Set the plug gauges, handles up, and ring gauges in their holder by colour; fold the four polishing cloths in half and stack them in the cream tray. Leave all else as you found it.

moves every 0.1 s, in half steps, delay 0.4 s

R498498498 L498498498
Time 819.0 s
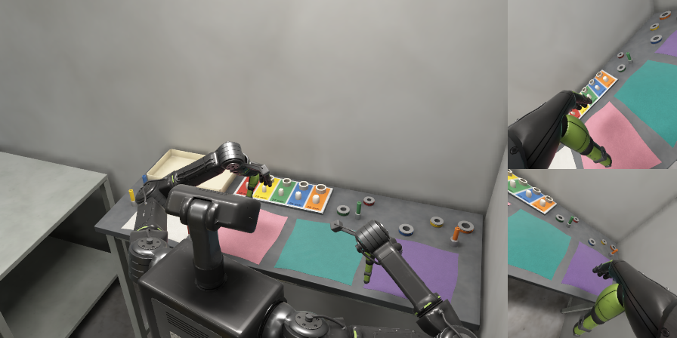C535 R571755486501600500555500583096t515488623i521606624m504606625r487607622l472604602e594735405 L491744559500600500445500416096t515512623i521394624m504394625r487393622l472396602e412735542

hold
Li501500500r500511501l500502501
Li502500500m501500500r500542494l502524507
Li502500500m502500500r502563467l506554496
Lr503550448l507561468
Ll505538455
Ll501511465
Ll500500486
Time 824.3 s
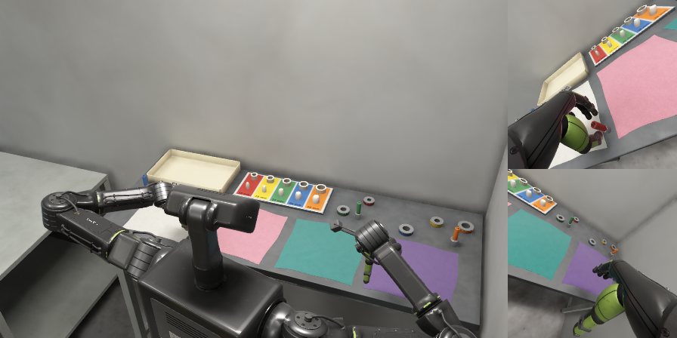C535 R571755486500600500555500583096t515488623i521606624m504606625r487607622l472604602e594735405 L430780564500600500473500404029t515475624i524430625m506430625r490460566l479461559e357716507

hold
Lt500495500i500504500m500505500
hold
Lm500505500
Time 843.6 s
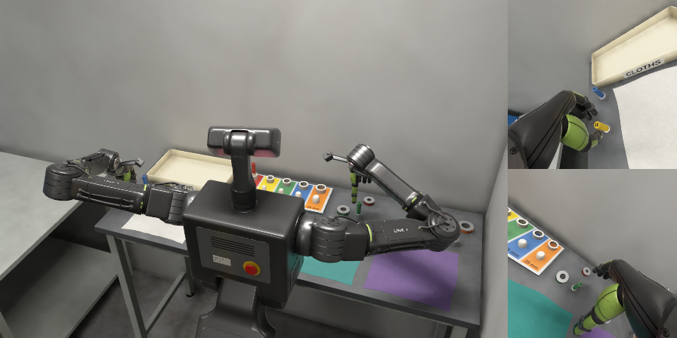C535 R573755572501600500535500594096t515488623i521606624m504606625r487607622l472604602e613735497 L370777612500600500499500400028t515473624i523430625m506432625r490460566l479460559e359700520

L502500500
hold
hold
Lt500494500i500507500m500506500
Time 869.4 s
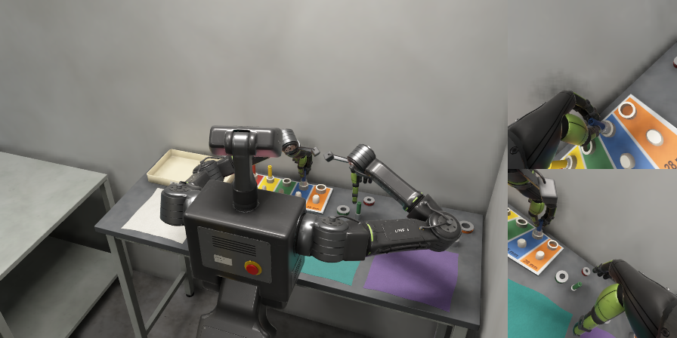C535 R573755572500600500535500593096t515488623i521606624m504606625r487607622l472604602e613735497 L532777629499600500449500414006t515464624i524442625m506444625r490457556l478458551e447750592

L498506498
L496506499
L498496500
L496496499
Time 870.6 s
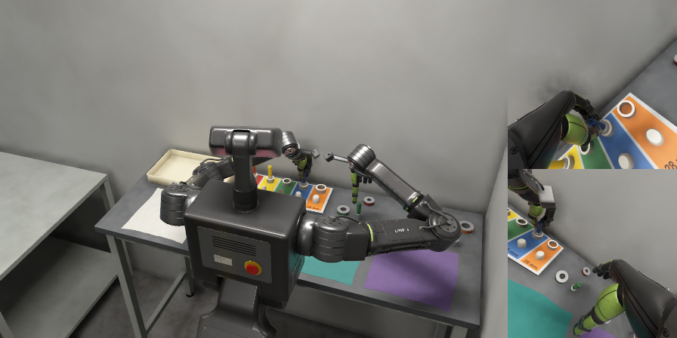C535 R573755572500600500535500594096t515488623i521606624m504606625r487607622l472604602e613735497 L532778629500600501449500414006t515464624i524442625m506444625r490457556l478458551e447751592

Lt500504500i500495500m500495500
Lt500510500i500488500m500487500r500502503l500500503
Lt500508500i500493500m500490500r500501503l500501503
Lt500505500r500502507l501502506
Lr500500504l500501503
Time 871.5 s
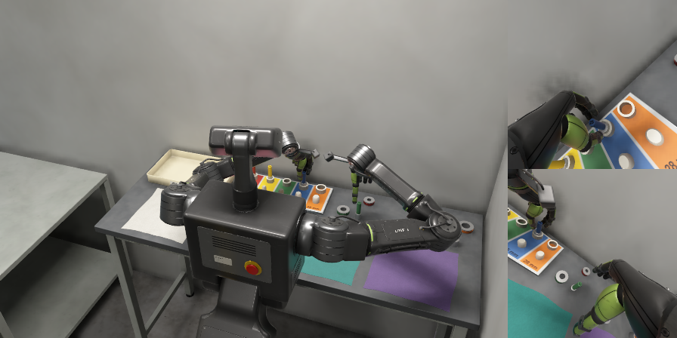C535 R573755572500600500535500593096t515488623i521606624m504606625r487607622l472604602e613735497 L532778629500600501449500414029t515475625i524432625m506431626r490459562l478460556e447751592

Lr500501501l501500501
Lr500501501
Lr500501501
Rr500499500 Ll500501501
Ri501500500m501500500r500480501l501492504
Ri502500500m502500500r501448487l503463506
Ri502500500r502438457l507439486
Rr502459447l506447460
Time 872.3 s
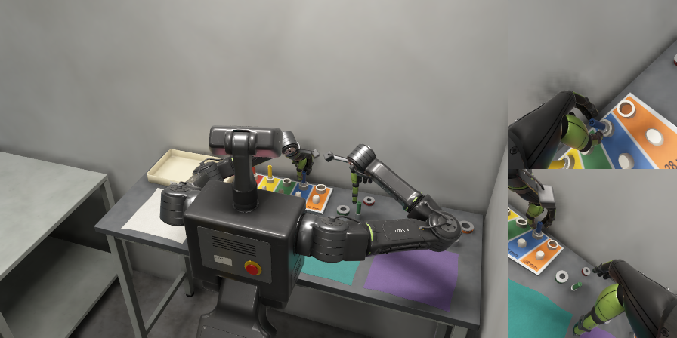C535 R573755572500600500535500593096t515488623i521606624m504606625r487607622l472604602e613735497 L532778629500600501449500414029t515475625i524432625m506431626r490460566l479460559e447751592

Rl504474456
Rr501499488
Rr501500498l500501489
Rt500505501i500493501m500494500r500500497
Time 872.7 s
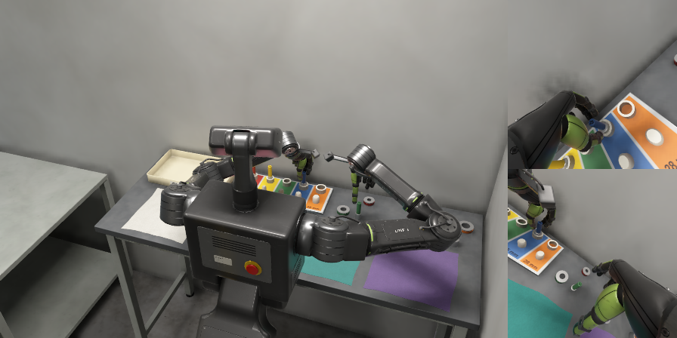C535 R573755572500600500535500593096t515488623i523605624m506606625r489544593l477551599e613735497 L532778629500600501449500414029t515475625i524432625m506431626r490460566l479461560e447751592

R498498500t500512501i500485501m500488500l500501497 L498488500
R498500502t500513501i501486501m500488500 L498474498
R498502502t500513500i501489500m500488500 L498458498
R500504502t500512500i500489500m500488500 L496446499
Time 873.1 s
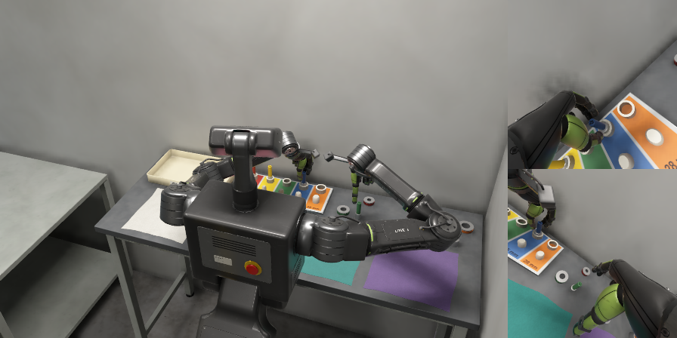C535 R573755572500600500535500593096t515489623i523603625m506605625r490540569l479539561e613735497 L532778629500600501449500414029t515475625i524432625m506431626r490460566l479461560e447751592

R499506504t500513500i500489500m500488500 L488438496
R499508506t500513500i500489500m501488500 L479438492
R499508506t500511500i500495500m501489500 L454452486500496500500
R501508506t500503500i500494500m500495500 L431468478500494500500
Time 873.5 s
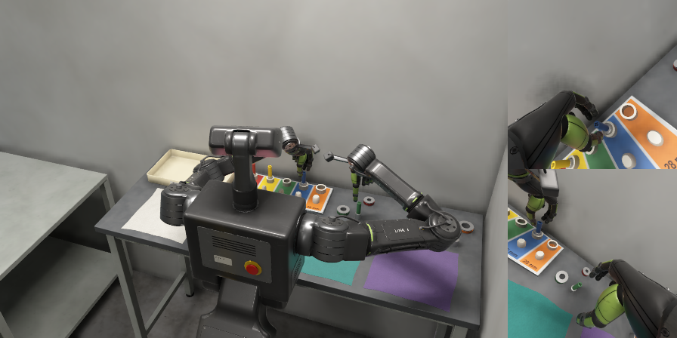C535 R573755572500600500535500594070t515504624i524588626m506591625r490540567l478539560e613735498 L532772629500600501449500414029t515475625i524432625m506431626r490460566l479461560e448749592

R499508506t500502500m500496500 L415482474498492500500
R499508508t500502499m500498499 L408488470498492500500e427504502
R501508508t501515497i499493498m500492498r500500498l501500498 L406490470500490500500
R501508506t500504499i500498499m500498499r500500499l501500500 L408492470500490502500
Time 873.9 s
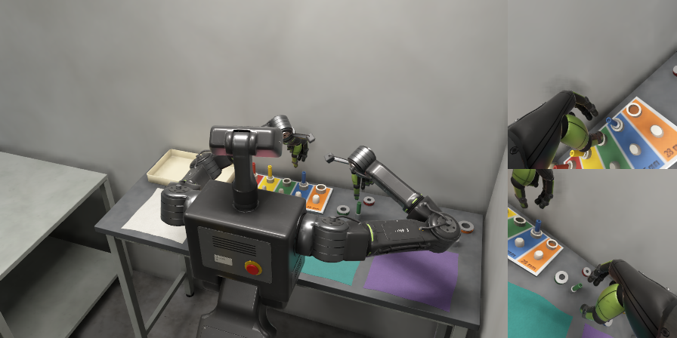C535 R574758574500600500535500594042t515519624i524576626m507576625r490540567l478539560e613736498 L525761627500600501451501413029t515475625i524432625m506431626r490460566l479461560e445744594

R501510506t500498501i500502500m500501501 L408492470498492502500
R501510506t499493502l500500501 L408492470498492500500e417492486
R501508506m500502501 L407492472498492500500e408478483
R503508507 L405492474498492502500e411480477
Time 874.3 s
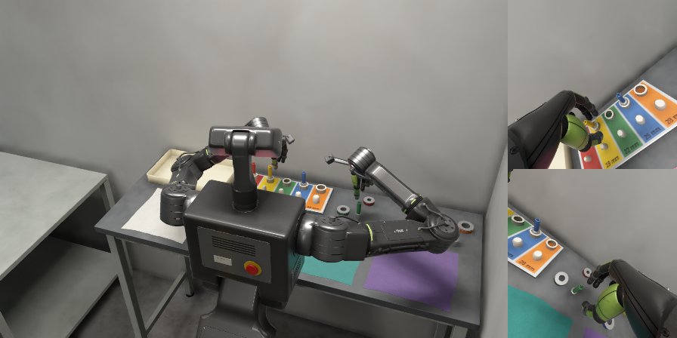C535 R575760576500600500535500593026t516528623i523569624m506570624r490540565l479539559e613738498 L503758620500600501458501409029t515475625i524432625m506431626r490460566l479461560e426746594

R503508507 L406494482
R501508506 L404496490500498500500
R501508506 L403498496500498500500
R501510506 L403500500
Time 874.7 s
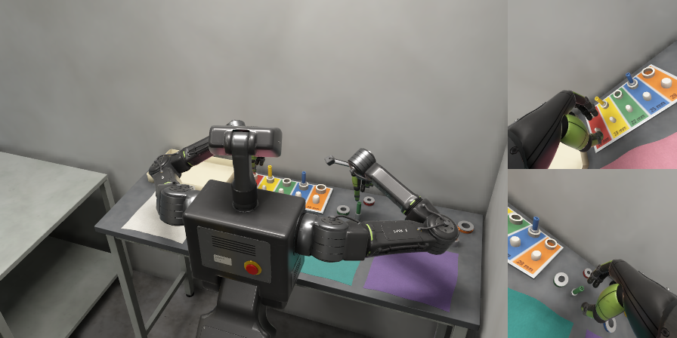C535 R575763578500600500535500594037t515521625i524573625m507573625r490540566l479539559e613739498 L483756614500600500463501407029t515475625i524432625m506431626r490460566l479461560e406743590

R503510507 L405500500
R503510507 L405498500
R503508507 L405498500
R503508507 L407498501
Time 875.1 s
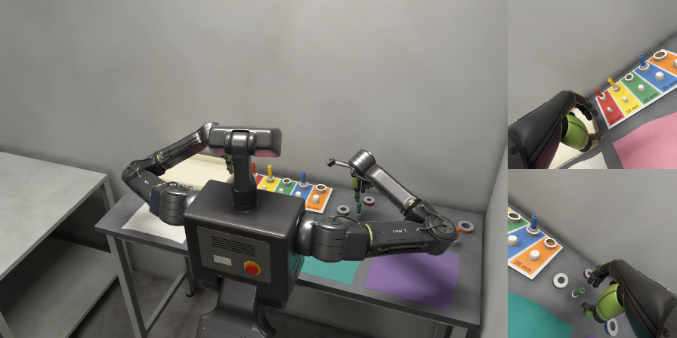C535 R576765580500600500535500594037t515520625i524573625m507573625r490540566l479539559e612740499 L463756613500600500465500406029t515475625i524432625m506431626r490460566l479461560e385741578

R503508505 L413498500
R503508505 L419498499
R503508505 L431498501
R502506502 L443498501e486446441
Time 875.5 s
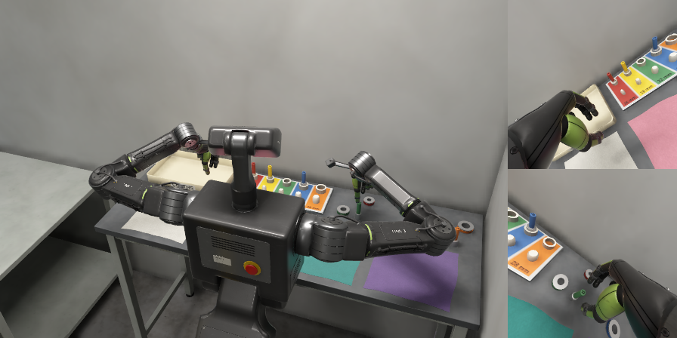C535 R576767581500600500535500594037t515520625i524573625m507573625r490540566l479539559e612741499 L442756613500600500464500407029t515475625i524432625m506431626r490460566l479461560e366729559

R502504502 L458498499
L470498499
L484498499
R502498498
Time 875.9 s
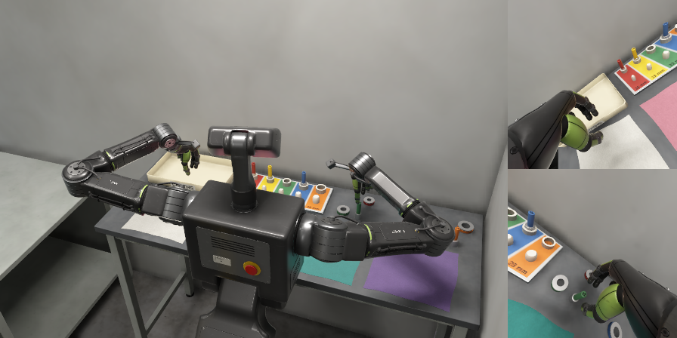C535 R577769583500600500535500594037t515520625i524573625m507573625r490540566l479539559e612741500 L427756613500600500464500407029t515475625i524432625m506431626r490460566l479461560e360715544

hold
hold
hold
hold
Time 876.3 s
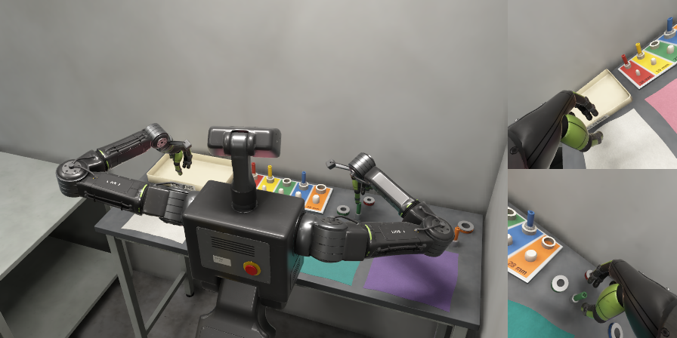C535 R577769583500600500535500594037t515520625i524573625m507573625r490540566l479539559e611742500 L422756613500600500465500406029t515475625i524432625m506431626r490460566l479461560e359709537

L503498496
R501498496
L503498496
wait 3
R502502498t500505499i500499500m500498499
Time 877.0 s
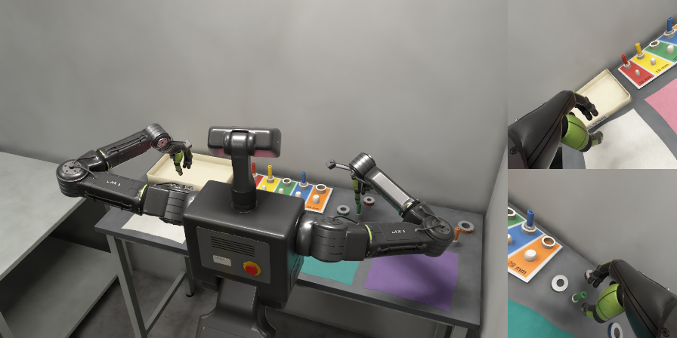C535 R577769583500600500535500594037t515520625i524573625m507573625r490540566l479539559e612742500 L422756613500600500465500406029t515475625i524432625m506431626r490460566l479461560e359710537

R504508501t501515497i499494499m500494498r500501499l500500499
R504516501t501507499i500498500m500497500r500501500l501500500
R504522501t501514497i499493499m500493499r500501498l500500498
R504528501t499493501i501501500m500501501r500500501l500500501
R502532500t499492502i501501501l500500501
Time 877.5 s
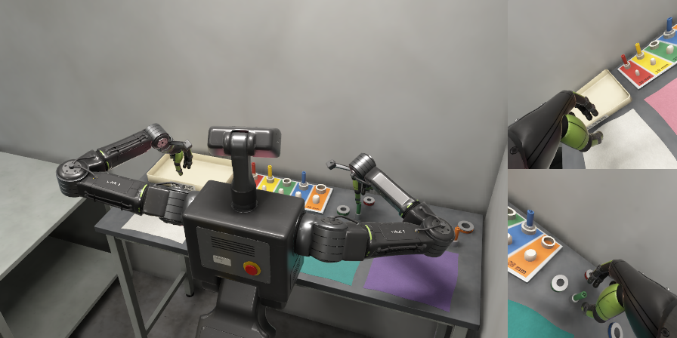C535 R577770583500600500535500594034t515523624i524572625m506572625r490540566l479539559e612742499 L422756613500600500465500406029t515475625i524432625m506431626r490460566l479461560e359710537

R502530500
R500526498
R500518498
R500512498
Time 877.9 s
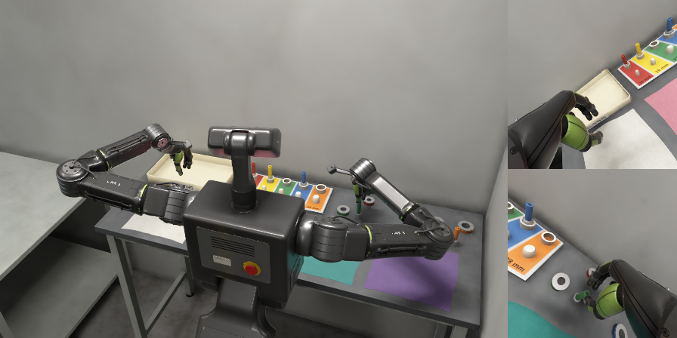C535 R578776584500600500535500594026t515528624i524569625m507568625r490540566l478539559e611744498 L422756613500600500465500406029t515475625i524432625m506431626r490460566l479461560e359710537

hold
hold
hold
R500498498t500507500i500493500m500495501
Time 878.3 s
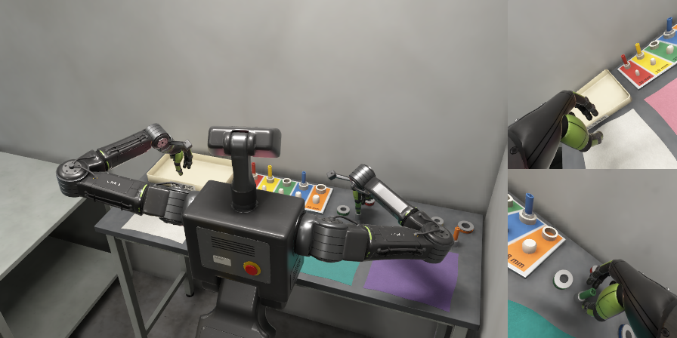C535 R578781584500600500535500594030t515524625i524570626m507569625r490540566l479539560e611746497 L422756613500600500465500406029t515475625i524432625m506431626r490460566l479461560e359710537

hold
Rt500507500i500493500m500495500
Rt500506499i500493499m500494499
Rt500505500i500493500m500494500
Rt500505500i499494500m500494500
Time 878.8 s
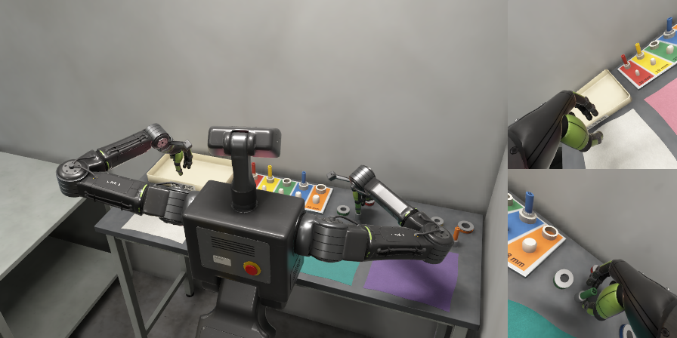C535 R578781584500600500535500594024t515527625i524566626m507567626r490540566l479539560e611746497 L422756613500600500465500406029t515475625i524432625m506431626r490460566l479461560e359710537

Rt500499500i499498500m500495500
Ri499500499m500494499
Rt501505499i500496499m500498499
Rt501513496i499494498m500498498r500500498l500500498
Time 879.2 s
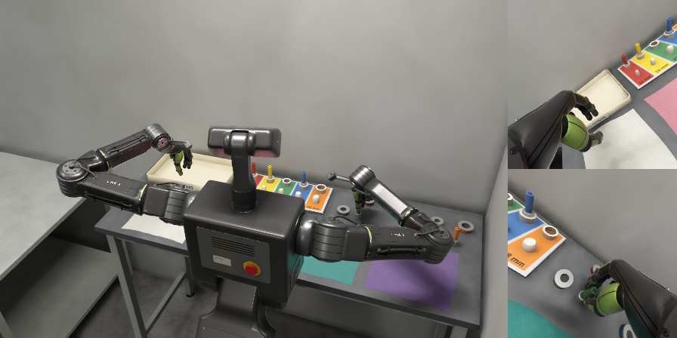C535 R578781584500600500535500594010t515534625i524558626m507560626r490540566l479539560e611746497 L422756613500600500465500406029t515475625i524432625m506431626r490460566l479461560e359710537

Rt502517495i499492498m499497498r500500497l501500497
Rm499495498
Rt502513496i498492497r500500497l501501497
Ri498491497r500500497
